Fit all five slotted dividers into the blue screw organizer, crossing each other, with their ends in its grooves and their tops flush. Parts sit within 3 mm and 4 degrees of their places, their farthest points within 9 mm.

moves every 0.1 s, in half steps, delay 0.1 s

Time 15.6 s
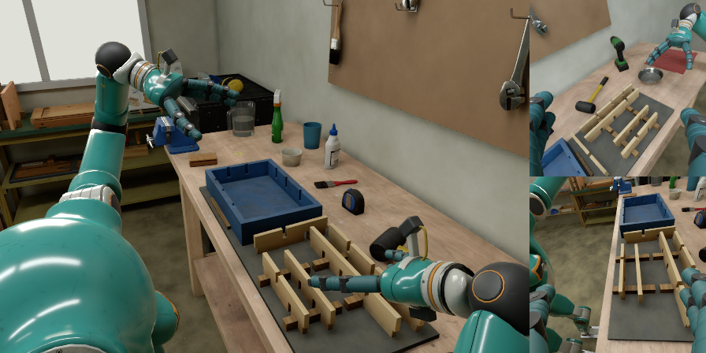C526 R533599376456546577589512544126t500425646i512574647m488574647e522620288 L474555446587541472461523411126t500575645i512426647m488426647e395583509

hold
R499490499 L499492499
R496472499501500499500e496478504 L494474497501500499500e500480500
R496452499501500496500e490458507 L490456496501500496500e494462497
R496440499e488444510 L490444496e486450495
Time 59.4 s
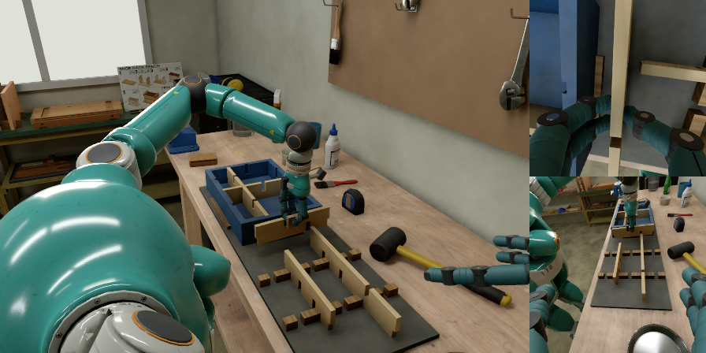C526 R567583360451546575586511549126t500425646i512574647m488574647e540597288 L516634478496599510544511411005t500512644i512490646m488490646e454560503

L503470501491500497500
L500488500
hold
hold
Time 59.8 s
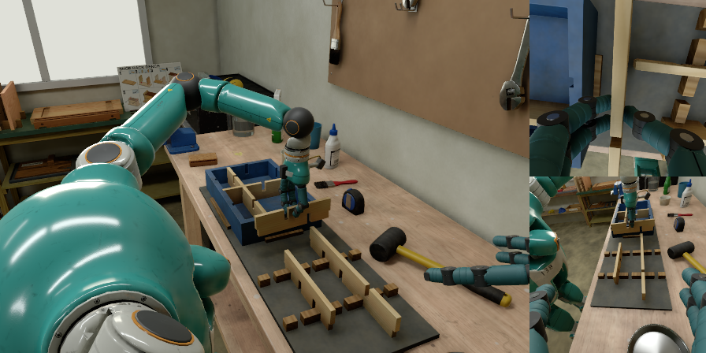C526 R567583360451546574586512549126t500425646i512574647m488574647e540597288 L516628478498600504544505410005t500512644i512490646m488490646e450558504

L500496500
L499476503504498502500
L499458506505494504500
L493464515504482502500
L489480527501468502500e481486501
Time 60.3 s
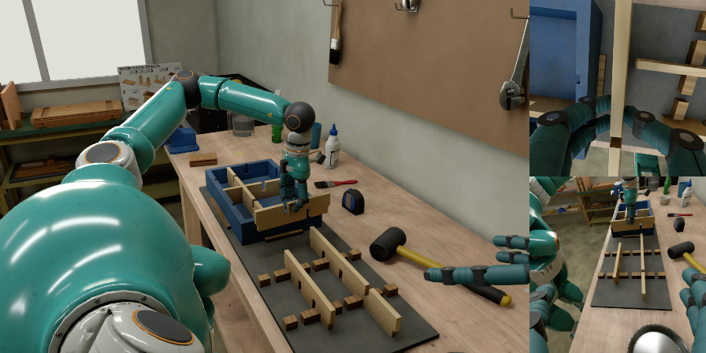C526 R567583361451546574586511549126t500425646i512574647m488574647e540597288 L516624479497600506546507411005t500512644i512490646m488490646e450557503

L487488534500462500500
L487488534499462498500
L486492532499464498500
L487488534499464498500
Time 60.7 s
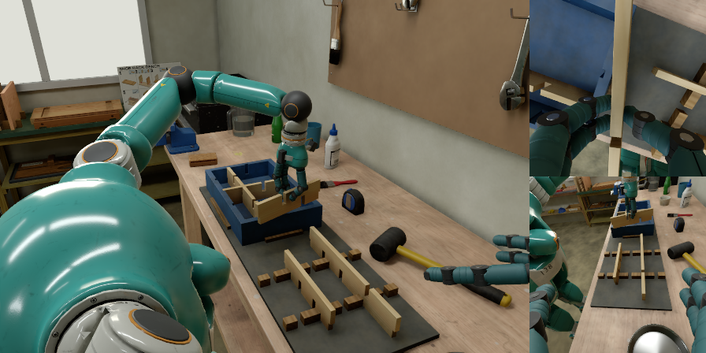C526 R567583361451546574586512549126t500425646i512574647m488574647e540597288 L513620485495600505567507426005t500512644i512490646m488490646e446555504

L487488534500462500500
L486490532500462500500
L486494532500462500500
L487496534500462500500
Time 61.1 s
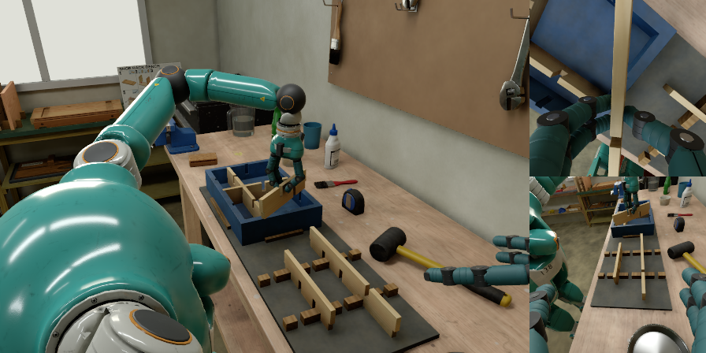C526 R567583360451546575586511549126t500425646i512574647m488574647e540597288 L510618492495600503585506448005t500512644i512490646m488490646e441554505

L487498534500462500500
L486498532500462500500
L486500532500464500500
L487500534500464500500
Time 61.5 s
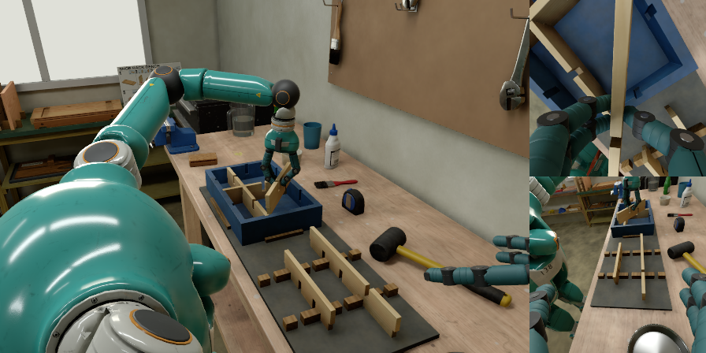C526 R567583361451546575586511549126t500425646i512574647m488574647e540597288 L507617499495600501597506475005t500512644i512490646m488490646e436555506

L487500534501462502500
L486500532501462502500
L486500532500462500500e486494500
L487498534500462500500
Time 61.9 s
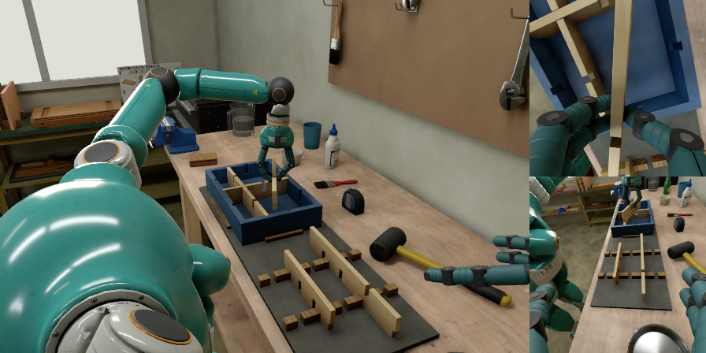C526 R567583360451546575586511549126t500425646i512574647m488574647e540597288 L504617507494600500600506503005t500512644i512490646m488490646e433555507

L488498532500462500500
L486500532500464500500
L487500534500464500500
L487500534500462500500
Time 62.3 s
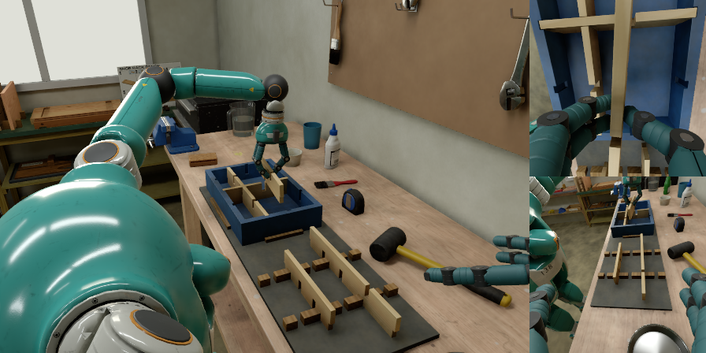C526 R567583360451546575586511549126t500425646i512574647m488574647e540597288 L501617514495600498595506531005t500512644i512490646m488490646e430555507

L486500532500462500500
L486498532500462500500
L487498534501462502500
L487500534501464502500
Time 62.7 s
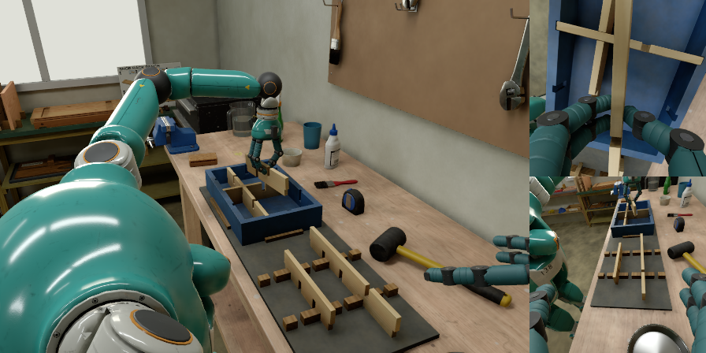C526 R567583360451546575586511549126t500425646i512574647m488574647e540597288 L497617521496600496582506557005t500512644i512490646m488490646e427556508

L487500534500464500500
L486500532500462500500
L486500532500462500500
L487500534500462500500
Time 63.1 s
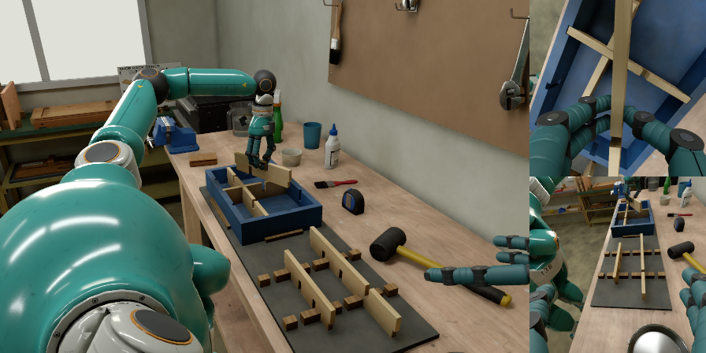C526 R567583360451546575586511549126t500425646i512574647m488574647e540597288 L495617527496600495565506576005t500512644i512490646m488490646e426556508

L487500534500462500500
L486500532500462500500
L486498532500464500500
L487498534500464500500
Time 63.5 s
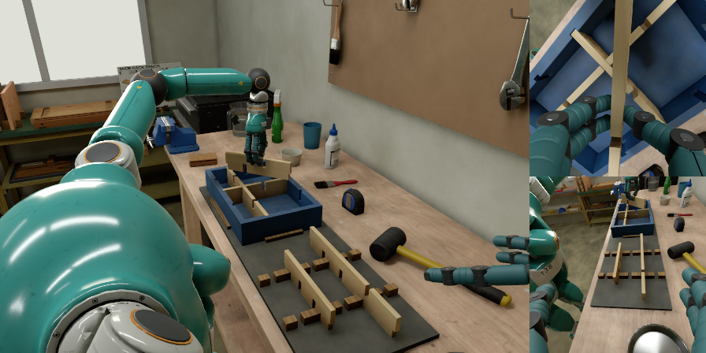C526 R567583361451546575586511549126t500425646i512574647m488574647e540597288 L491617535498600494540507591005t500512644i512490646m488490646e425557508

L487502534500462500500
L486504532500462500500e500496500
L486506532500462500500
L486510532500462500500
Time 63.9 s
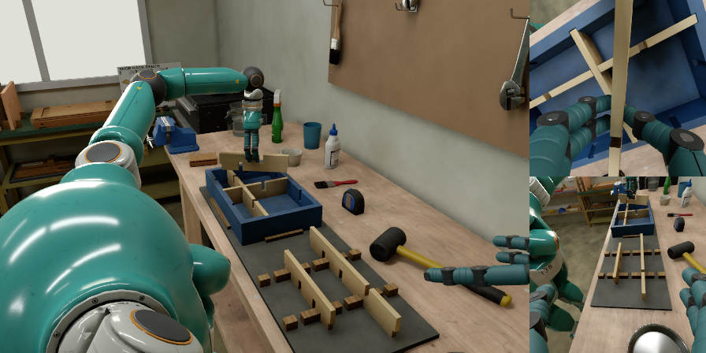C526 R567583361451546574586512549126t500425646i512574647m488574647e540597288 L488618543500600493509507599005t500512644i512490646m488490646e424557508

L487514534500462500500
L487516534500464500500
L487516531500466500500
L488514525500468500500
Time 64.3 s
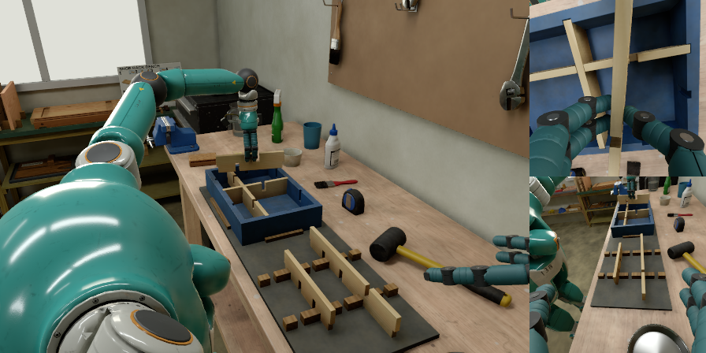C526 R567583361451546575586511549126t500425646i512574647m488574647e540597288 L485621550503600493481507598005t500512644i512490646m488490646e425558509

L492510520502476499500
L493508515502484499500
L496504508500490500500
hold
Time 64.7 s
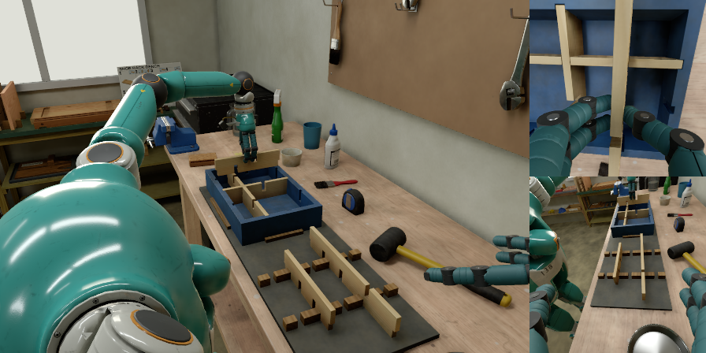C526 R567583360451546574586511549126t500425646i512574647m488574647e540597288 L483623555504600494463507593005t500512644i512490646m488490646e425560509

Lt500474486m500522489
hold
L500500500
L499508498497502499500
L496518498494500499500
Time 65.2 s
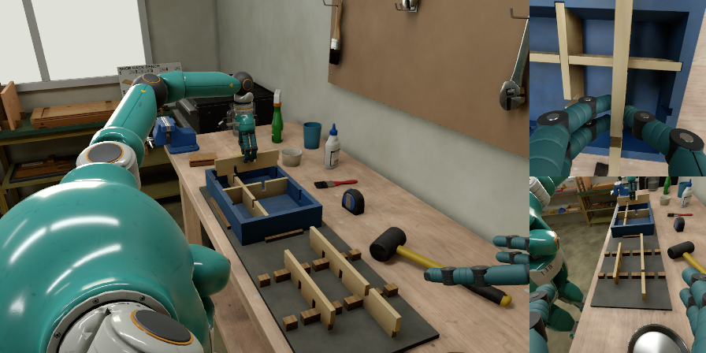C526 R567583360451546574586511549126t500425646i512574647m488574647e540597288 L482624555504600494461507592005t500512645i512490646m488490646e425560509

L497524499
L499526498
L499524498
L500518500
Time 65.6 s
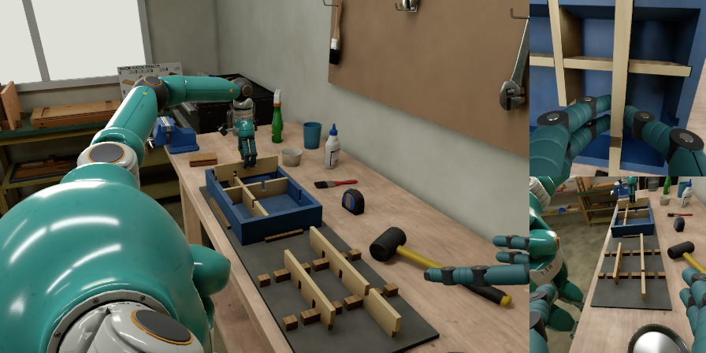C526 R567583361451546574586511549126t500425646i512574647m488574647e540597288 L482629554505600492461510592005t500512645i512490646m488490646e425561509

L500510500
hold
hold
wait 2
L500502500
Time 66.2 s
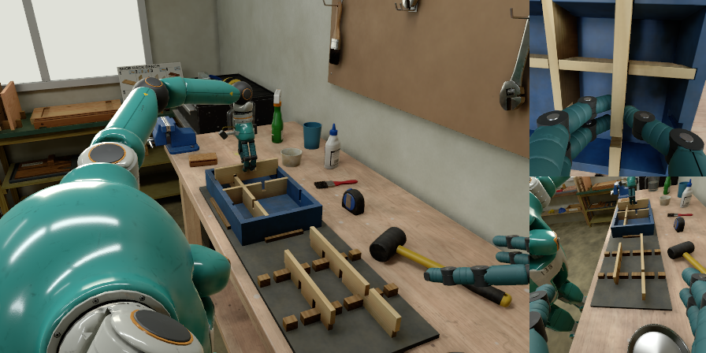C526 R567583360451546574586511549126t500425646i512574647m488574647e540597288 L482631555505600492461510592005t500512645i512490646m488490646e425562510

L500504500
L500508500
L500510500
L500512500
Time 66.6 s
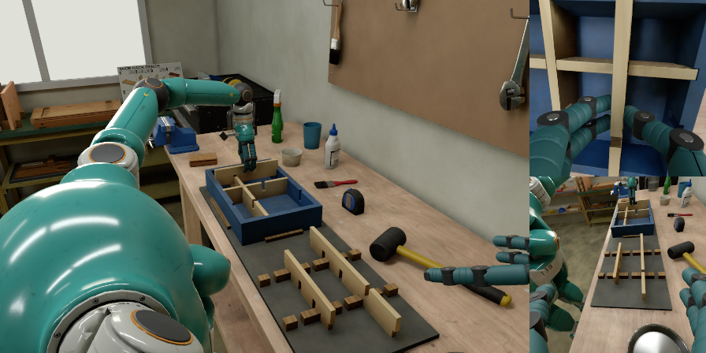C526 R567583360451546574586511549126t500425646i512574647m488574647e540597288 L482632555505600492461510592005t500512645i512490646m488490646e425562510

L500512500
L500512500
L500512500
L500512500
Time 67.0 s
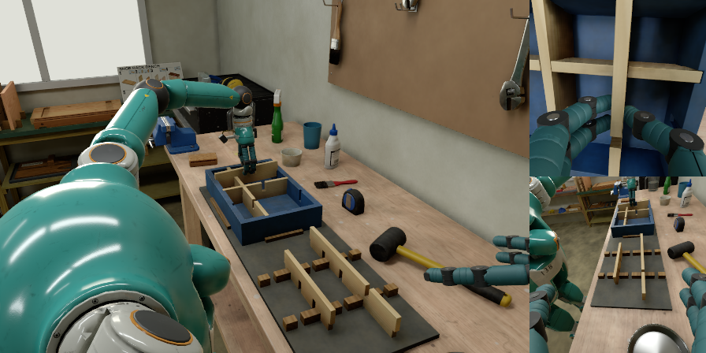C526 R567583360451546575586511549126t500425646i512574647m488574647e540597288 L482634555505600492461510592005t500512645i512490646m488490646e425563510

L500514500
L500514500
L500512500
L499512498
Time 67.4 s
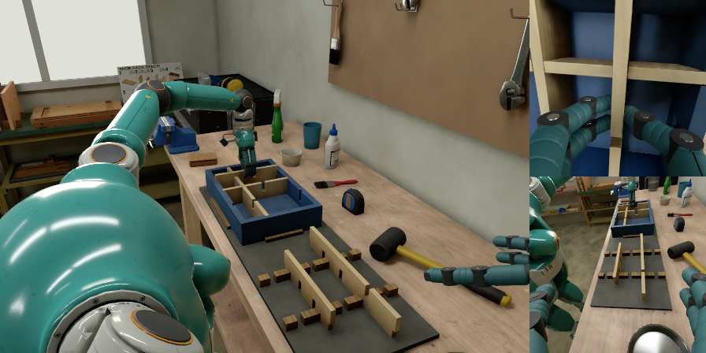C526 R567583360451546574586512549126t500425646i512574647m488574647e540597288 L482637555505600492461509592005t500512645i512490646m488490646e426564510

L499512498
L498512501
L498512501
L499512498
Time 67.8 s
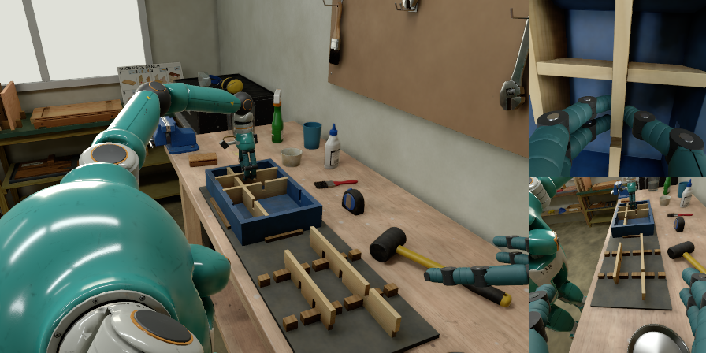C526 R567583360451546574586511549126t500425646i512574647m488574647e540597288 L482639555505600492461509592005t500512645i512490646m488490646e426565510

L499512498
L500512500
L500514500
hold
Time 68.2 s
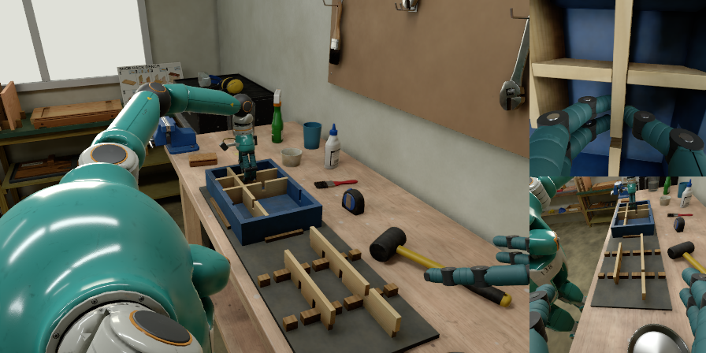C526 R567583360451545575586511549126t500425646i512574647m488574647e540597288 L482640555505600492461509592005t500512644i512490646m488490646e426565510

hold
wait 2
L498508501t500486494i500511495m500512495
L498504501t500499500i500501500m500501500
L500502500t500501500i500499500m500499500
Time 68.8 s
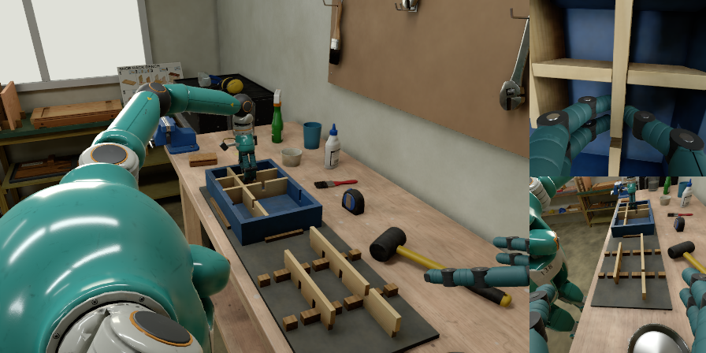C526 R567583360451545574586512549126t500425646i512574647m488574647e540597288 L482640555505600492461509592006t500512645i512489646m488489646e426565510

Lt500503500i500498500m500498500
Lt500504500i500497500m500497500
Lt500506500i500494500m500494500
L500500500i500494500m500494500
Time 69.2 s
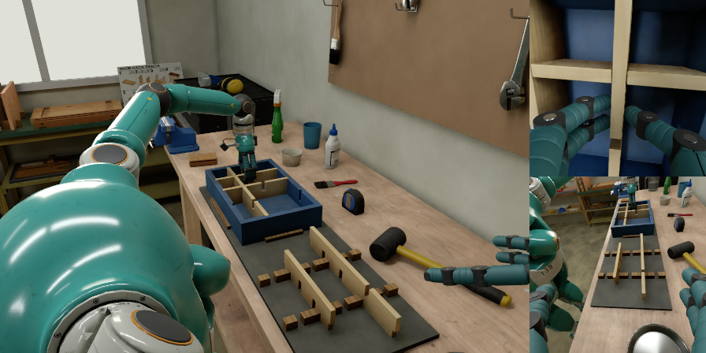C526 R567583360451546574586511549126t500425646i512574647m488574647e540597288 L482641555505600492461509592012t500516645i512487646m488486646e426565510

hold
hold
L500484500
L500460500
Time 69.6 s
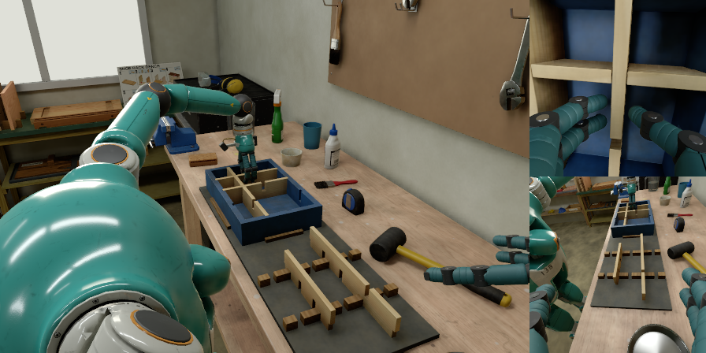C526 R567583360451546575586511549126t500425646i512574647m488574647e540597288 L482640555505600492461509592021t500520645i512482646m488481646e426565510

L510444483499508503500
L524446457500518507500
L536458433500526510500e515476494
L545472418499530513500e527478493
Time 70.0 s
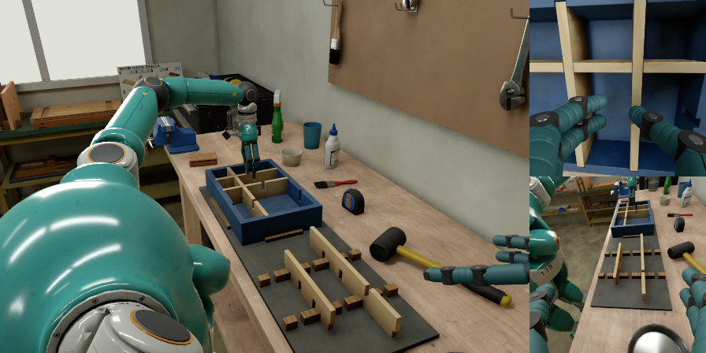C526 R567583361451546574586511549126t500425646i512574647m488574647e540597288 L484630550502600491467509594022t500520645i512481646m488481646e425562509

L548480408499534516500e536482492
L547486406499536516500
L548490408499534513500
L550496407502534513500
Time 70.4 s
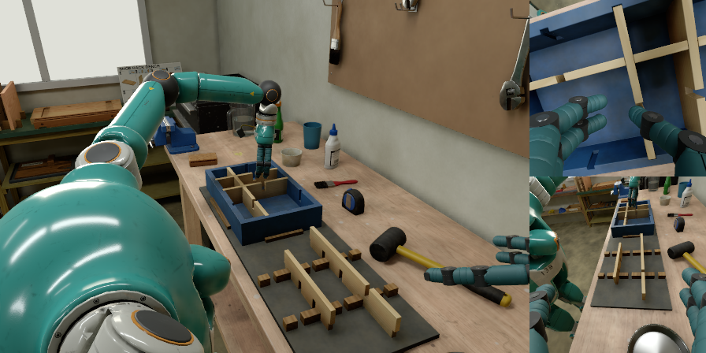C526 R567583360451546574586511549126t500425646i512574647m488574647e540597288 L496625529488599492494507600022t500520645i512481646m488481646e432558508

L550500407502534513500
L548502408502534513500
L548502408502536513500e572490474
L549500405503536515500
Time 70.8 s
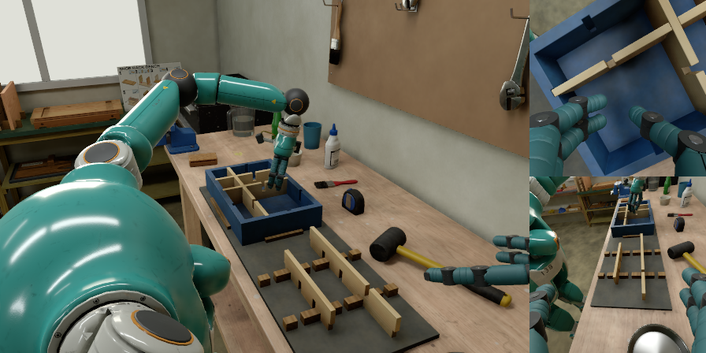C526 R567583361451546574586511549126t500425646i512574647m488574647e540597288 L507625509477597499519506598022t500520645i512481646m488481646e445556505

L549500405505534514500
L547502406505534511500
L547502406507534510500
L547500406508534512500
